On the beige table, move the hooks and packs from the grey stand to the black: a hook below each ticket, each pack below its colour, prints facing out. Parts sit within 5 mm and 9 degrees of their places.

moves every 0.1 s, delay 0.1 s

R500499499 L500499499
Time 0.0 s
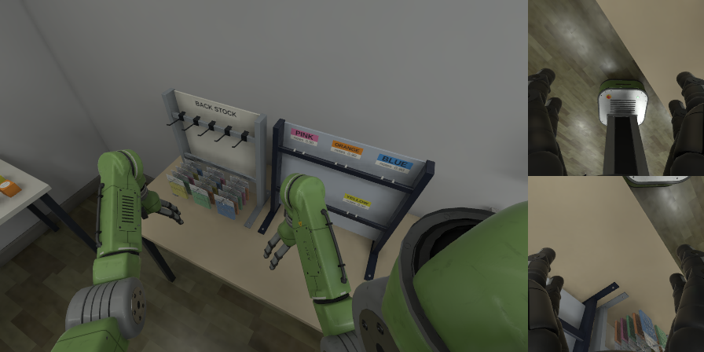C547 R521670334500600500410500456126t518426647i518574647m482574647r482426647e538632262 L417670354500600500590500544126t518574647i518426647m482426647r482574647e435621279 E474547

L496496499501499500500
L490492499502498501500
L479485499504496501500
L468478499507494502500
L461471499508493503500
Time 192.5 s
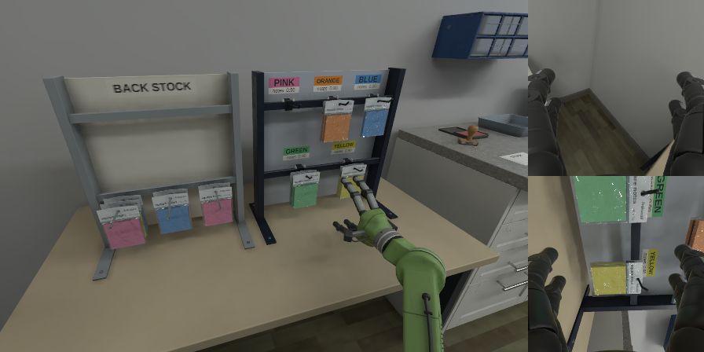C527 R555601397470500595502400501126t518429647i518572647m482572646r482429647e557637272 L347539287413520545541479589126t518574647i518426647m482426647r482574647e399603260 E495527

R449500483
R449500482500500500500
R449499482
R450500482
R450500481500500499500
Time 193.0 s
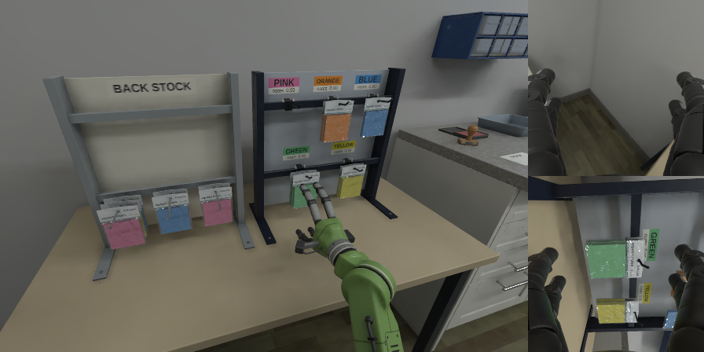C527 R524602387471500596501400500126t518429647i518572647m482572646r482429647e547639260 L347539287413520545541479589126t518574647i518426647m482426647r482574647e399603260 E495527

R451499479
R454500475501500500500
R456499470501500500500
R459500466
R460500465
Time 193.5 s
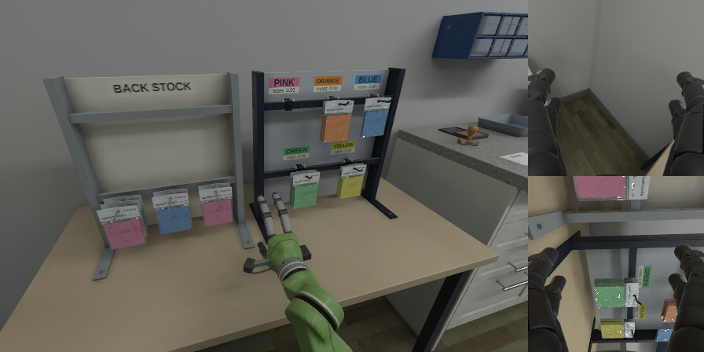C527 R498601372472500596500400500126t518429647i518572647m482572646r482429647e544640251 L347539287413520545541479589126t518574647i518426647m482426647r482574647e399603260 E495527

R458500469
R455499473
R452499478
R451500482
R450500484
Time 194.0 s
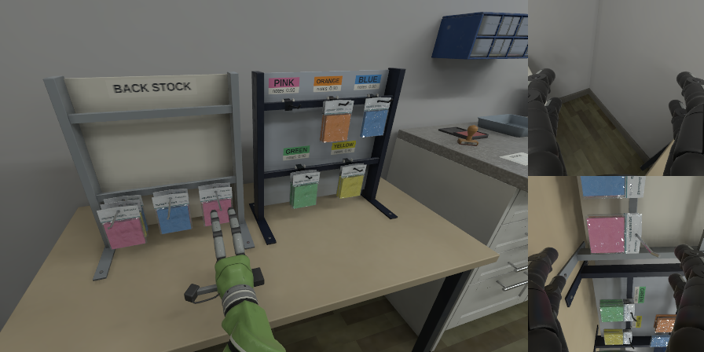C527 R473602359472500596500400500126t518429647i518572647m482572646r482429647e538641252 L347539287413520545541479589126t518574647i518426647m482426647r482574647e399603260 E495527

R449499483
R450499483
R450499483
R449500483
R450500484
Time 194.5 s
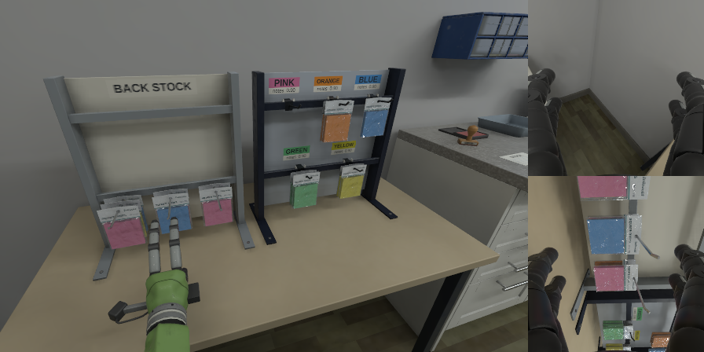C527 R447602351472499596500400499126t518429647i518572647m482572646r482429647e525639256 L348539287413520545541479589126t518574647i518426647m482426647r482574647e400603260 E495527

R453499484
R457499485
R468499489
R480499493
R491499496
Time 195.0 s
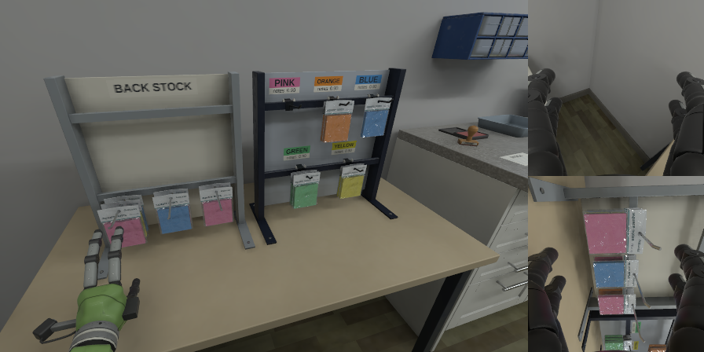C527 R425602344472500596500400500126t518429647i518572647m482572646r482429647e509634258 L348539287413520545541479589126t518574647i518426647m482426647r482574647e400603260 E495527

hold
hold
hold
hold
hold
R502500500
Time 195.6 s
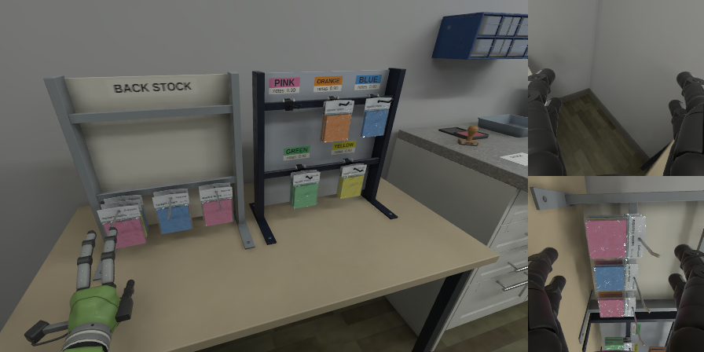C527 R423602343471500596500400500126t518429647i518572647m482572646r482429647e507633258 L348539287413520545541479589126t518574647i518426647m482426647r482574647e400603260 E495527

hold
R502499499
hold
hold
R499500505
R497500512
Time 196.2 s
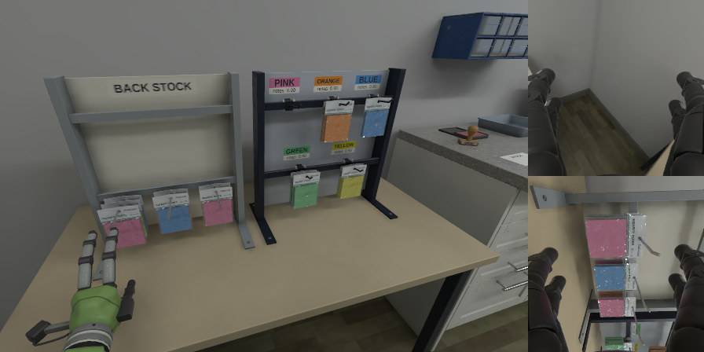C527 R423602344471500596500400500126t518429647i518572647m482572646r482429647e507633258 L348539287413520545541479589126t518574647i518426647m482426647r482574647e400603260 E495527

R495500521
R493499528
R490499534
R489498537500500500500
R491499535
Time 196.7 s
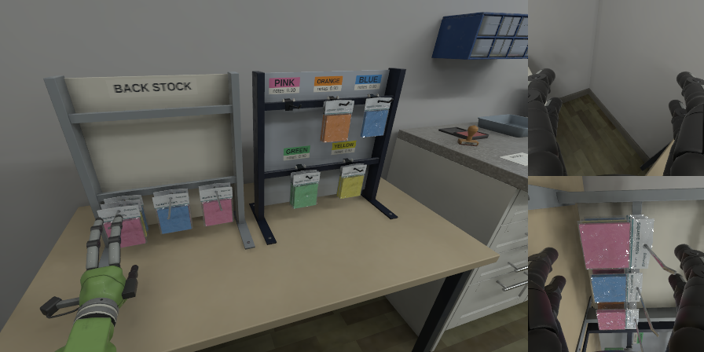C527 R419602359472500596500400500126t518429647i518572647m482572646r482429647e500628267 L348539287413520545541479589126t518574647i518426647m482426647r482574647e400603260 E495527

R494499528
R496499519
R497499513
R499499507
hold
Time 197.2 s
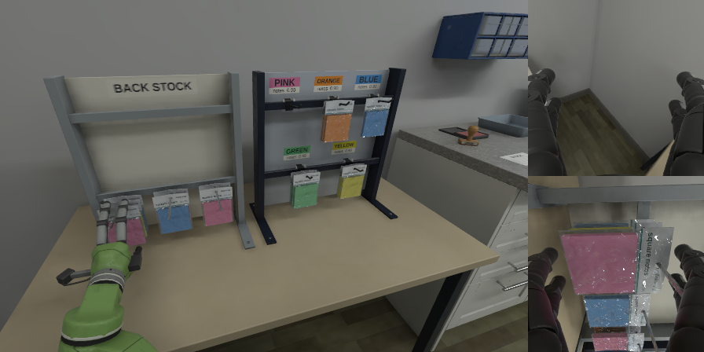C527 R416602371472500596500400500126t518429647i518572647m482572646r482429647e497623273 L348539287413520545541479589126t518574647i518426647m482426647r482574647e400603260 E495527

R501499499
Rt500502500i500498500m500496501r500502500
Rt500504500i500493500m500494501r500504500
Ri500491499m500494500
R501499500t500503500i500497500m500496500r500504500
Rt500503500i500503500m500501500r500504500
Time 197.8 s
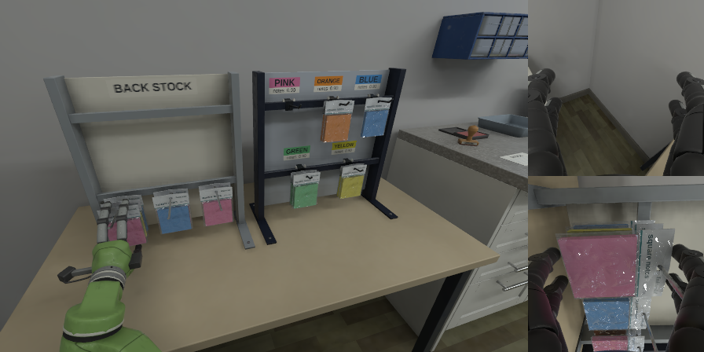C527 R415602371472500596500400500118t518432647i518566647m482567647r482433647e497623273 L348539287413520545541479589126t518574647i518426647m482426647r482574647e400603260 E495527

Ri500504500
Rt500503499r500503499
Rt500503499
Rt500502501i500492502m500491502r500506501
Rt500507503i500483504m500482504r500514503
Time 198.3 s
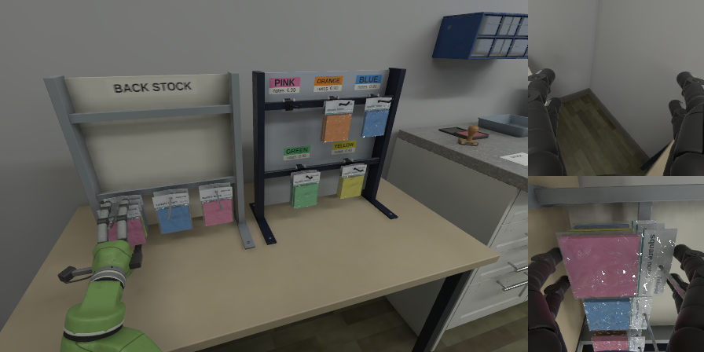C527 R415602371472500596500400500116t518437646i518569646m482569646r482437646e497623273 L348539287413520545541479589126t518574647i518426647m482426647r482574647e400603260 E495527

Rt500512503i500478504m500477504r500521503
Ri500481503m500480503
hold
hold
R501498497
R502496493
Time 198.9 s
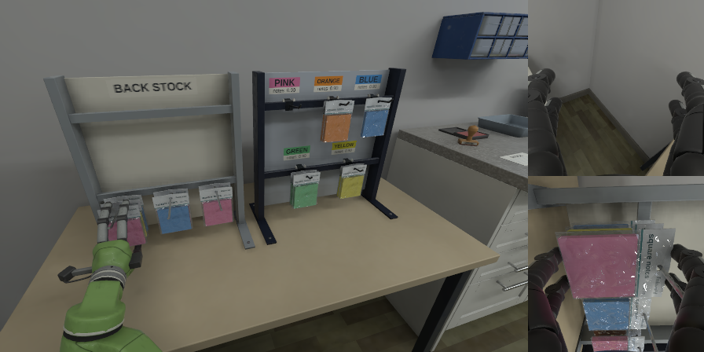C527 R415602371472500596500400500112t518437648i518566647m482566647r482438647e497623273 L348539287413520545541479589126t518574647i518426647m482426647r482574647e400603260 E495527

R505495484
R508496476
R510496469
R511496466
R510494469
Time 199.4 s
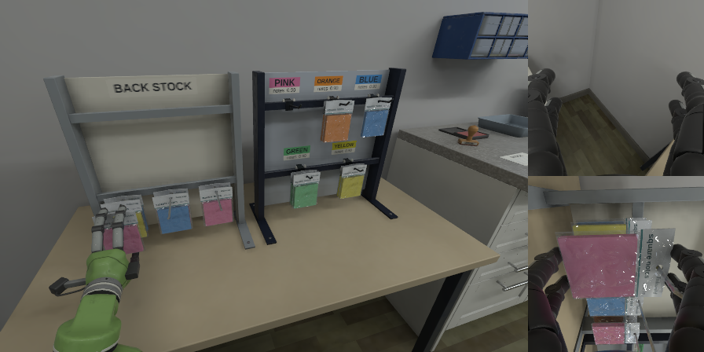C527 R419600360471500596500400500112t518437648i518566647m482566647r482438647e502628265 L348539287413520545541479589126t518574647i518426647m482426647r482574647e400603260 E495527

R509492473
R513489472
R519487472
R531484487
R542481504
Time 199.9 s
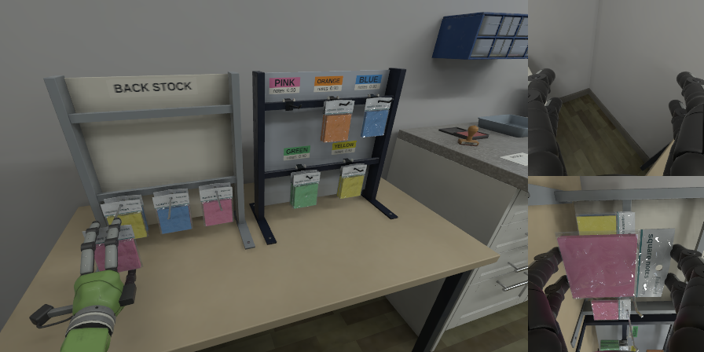C527 R427596345471500596500400500112t518437648i518565648m482565647r482438647e509632259 L348539287413520545541479589126t518574647i518426647m482426647r482574647e400603260 E495527

R548479513
R548479514
R547479514
R547479514
R548479514
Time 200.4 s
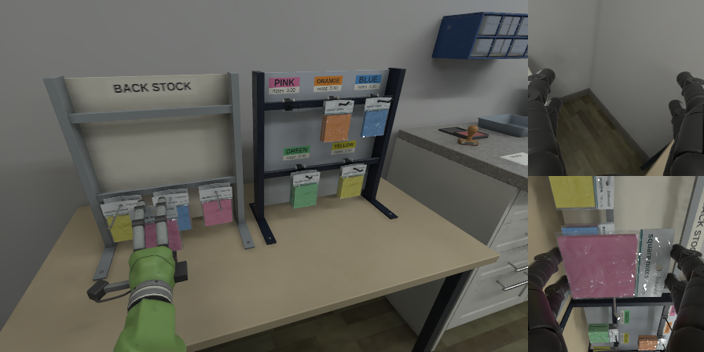C527 R452585352471500596500400500112t518437648i518565648m482565647r482438647e521634260 L348539287413520545541479589126t518574647i518426647m482426647r482574647e400603260 E495527

R548479514
R548479513
R548479513
R547479515
R547479516
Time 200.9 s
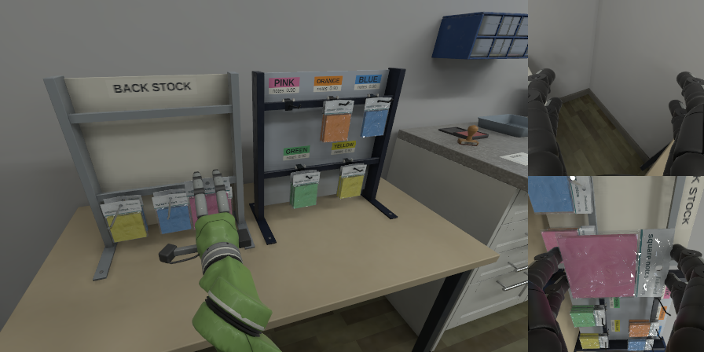C527 R478574360471500596500400500112t518437648i518565648m482565647r482438647e531631263 L348539287413520545541479589126t518574647i518426647m482426647r482574647e399603260 E495527

R546480517
R546479518
R546479520500501500500
R545480522
R544480523
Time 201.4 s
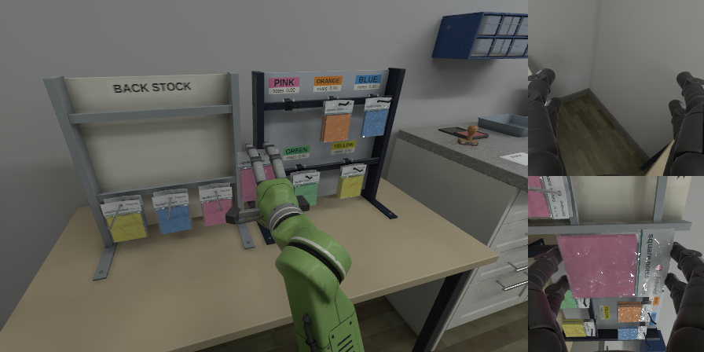C527 R500564369472500596500400500112t518437648i518565648m482565647r482438647e536627268 L348539287413520545541479589126t518574647i518426647m482426647r482574647e399603260 E495527

R544480523
R544480522
R544480522
R541481521
R537483519t500512501i500483503r500522503
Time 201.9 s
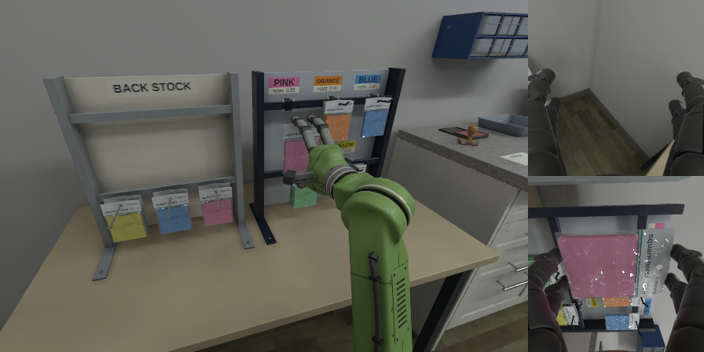C527 R526552384472500596500400500112t518437648i518565648m482565647r482438647e547615282 L347539287413520545541479589126t518574647i518426647m482426647r482574647e399603260 E495527

R528487514
R519491508
R509496503
R503498500
hold
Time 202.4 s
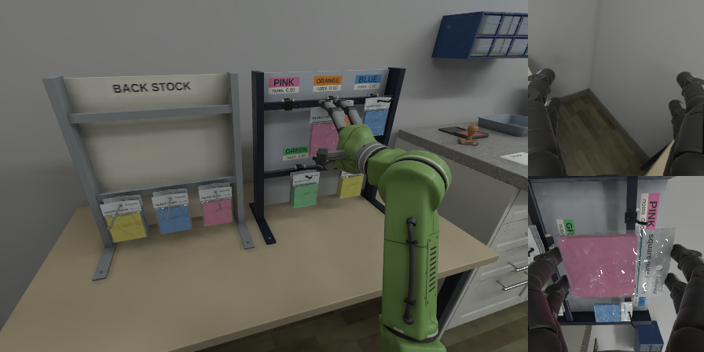C527 R536547389472500596500400500112t518437647i518565647m482565647r482438647e551611286 L347539287413520545541479589126t518574647i518426647m482426647r482574647e399603260 E495527

hold
R501500499
hold
R501500499
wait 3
R494499503
R486499508
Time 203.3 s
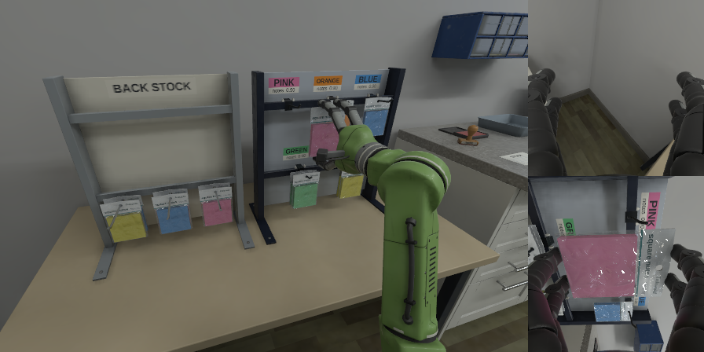C527 R536548389472500596500400500112t518437647i518565647m482565647r482438647e550611287 L347539287413520545541479589126t518574647i518426647m482426647r482574647e399603260 E495527

R479499514
R475499517
R479499517
R487499516
R493499516501499501500
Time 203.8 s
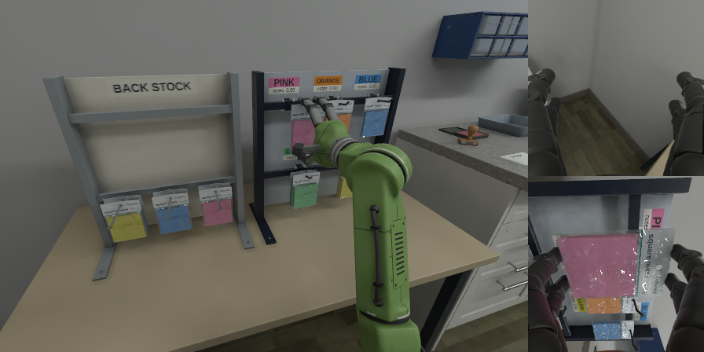C527 R525547398472500596500400500112t518437647i518565647m482565647r482438647e545608292 L348539287413520545541479589126t518574647i518426647m482426647r482574647e399603260 E495527

R495499515
R497502513500500500500
R498503510
R498504509
R498506510
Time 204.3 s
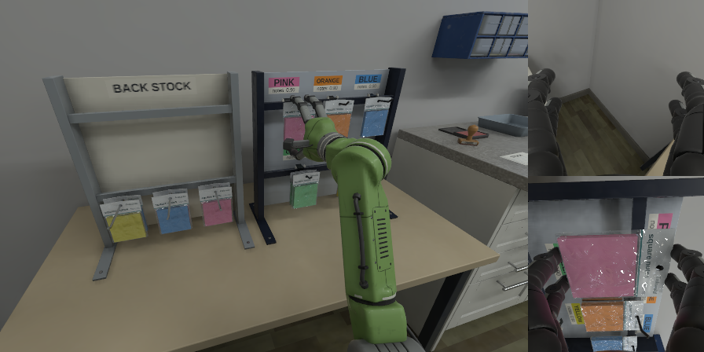C527 R522548406472500596500400500112t518437647i518566647m482565647r482438647e544607296 L348539287413520545541479589126t518574647i518426647m482426647r482574647e399603260 E495527

R496504515
R494502519
R495502519
R497503515t500509501i500487502m500485502r500516502
R499501507t500503500i500496501m500495501r500505501
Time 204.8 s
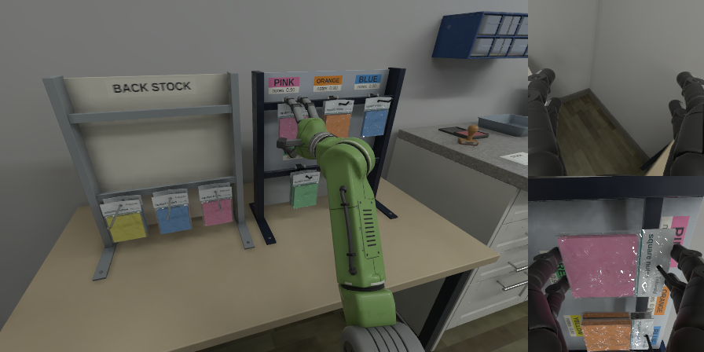C527 R519551416472500596500400500112t518437647i518566647m482565647r482438647e543604300 L348539287413520545541479589126t518574647i518426647m482426647r482574647e399603260 E495527

R500500501t500499500i500501500m500501500r500499500
Rt500498500r500499500
Ri500501500m500501500r500498500
Rt500498501i500502501m500502501
Rt500495500i500504500m500504500r500495500
Rt500495500i500504500m500504500r500495500
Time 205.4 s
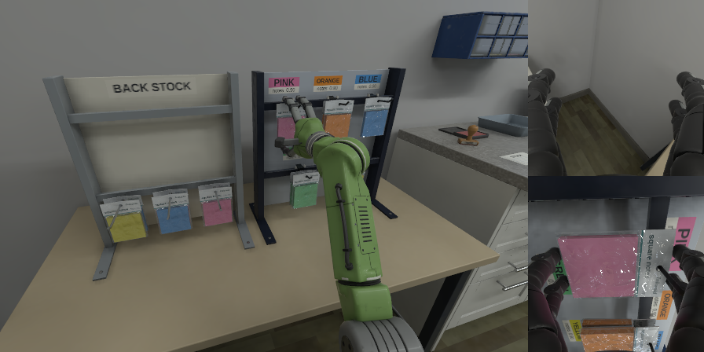C527 R519551417472500596500400500120t518434647i518570647m482570647r482434647e542604301 L347539287413520545541479589126t518574647i518426647m482426647r482574647e399603260 E495527

Ri500502500m500501500r500496500
Rt500498500i500499500r500498500
Rm500499500
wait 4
R501498499
hold
hold
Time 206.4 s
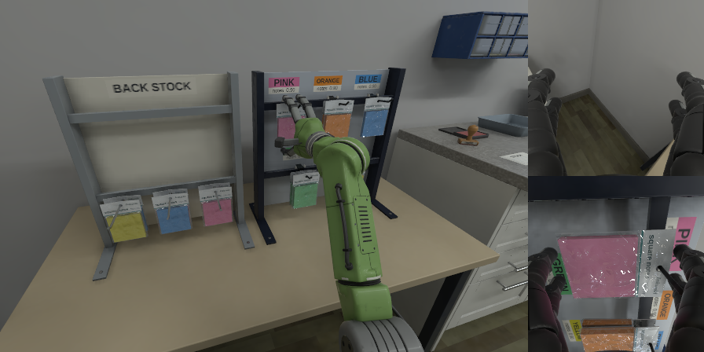C527 R519551417472500596500400500126t518428647i518571647m482571647r482429647e542604301 L347539287413520545541479589126t518574647i518426647m482426647r482574647e399603260 E495527

hold
R504499492
R506499484
R509498473
R511497464
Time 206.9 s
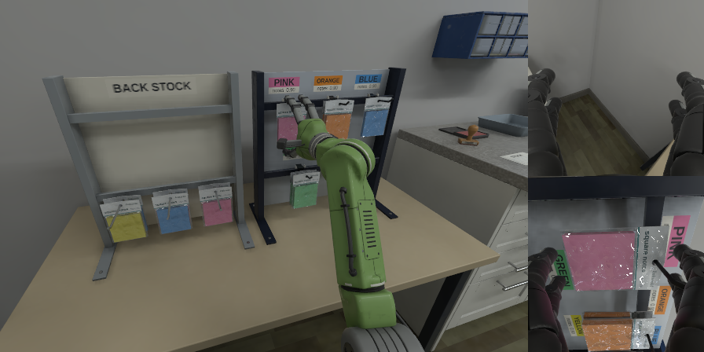C527 R521551410472500596500400500126t518428647i518571647m482571647r482429647e543607297 L347539287413520545541479589126t518574647i518426647m482426647r482574647e399603259 E495527

R513497459
R512500457e506516478
R503508458
R492517461
R481525467
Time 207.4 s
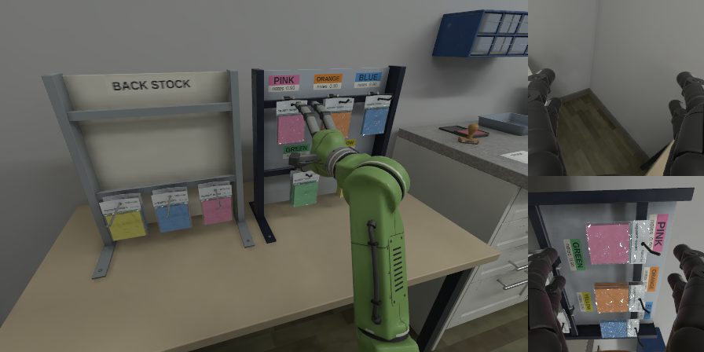C527 R524552390472499596500400499126t518428647i518571647m482571647r482429647e545613286 L347538287413520545541479589126t518574647i518426647m482426647r482574647e399602260 E495527

R473531473
R469534476
R468535477
R468535477
R469534477
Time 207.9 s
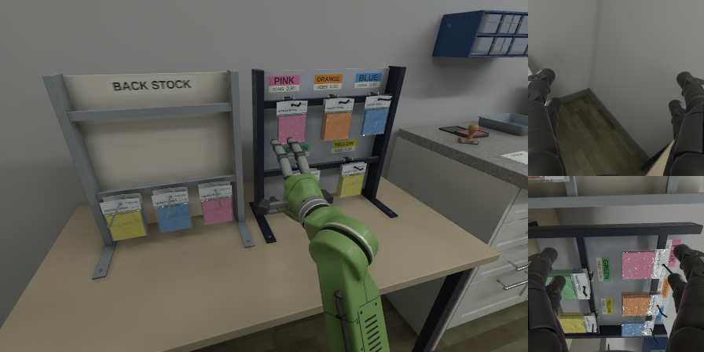C527 R507571375472500596500400500126t518428647i518571647m482571647r482429647e540629266 L347538287413520545541479589126t518574647i518426647m482426647r482574647e399602260 E495527

R469534478
R468534478
R468535479
R468534481
R469532484
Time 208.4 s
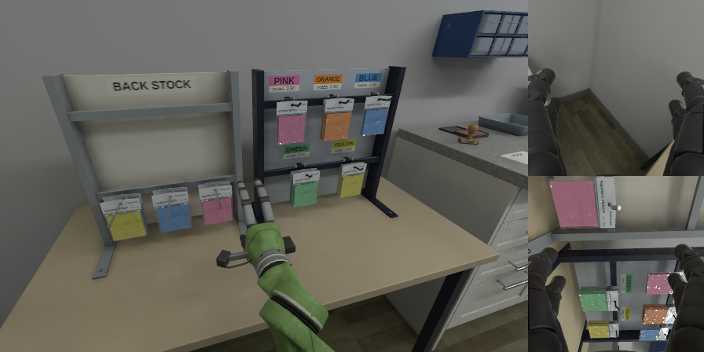C527 R489590364472500596500400500126t518428647i518571647m482571647r482429647e540639254 L348538287413520545541479589126t518574647i518426647m482426647r482574647e399602260 E495527

R472529487
R479522491
R486514494
R494506497
hold
